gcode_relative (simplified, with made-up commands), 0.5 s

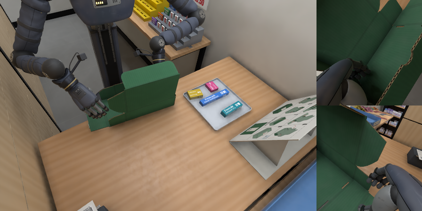R 463 -178 98, -6 37 -93, 97 24 3, 51, tips 15 14 125, 21 80 125, 4 80 125, -12 81 122, -28 83 109. L 433 111 26, 16 8 -98, -90 43 -11, 77, tips 15 -1 125, 21 -93 125, 4 -93 125, -13 -93 122, -27 -93 108. Base. Camera 989 -208 734, -53 30 -79, 46 89 4

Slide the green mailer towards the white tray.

T1 G91 G1 X0.0 Y0.0 Z0.0 A0.0 B0.0 C0.0 S51.3
T2 G91 G1 X0.0 Y0.0 Z0.0 A0.0 B0.0 C0.0 S76.6
T2 M100 (little) 0.6 -0.7 -1.0
M100 (base) 0.0 0.0 3.5
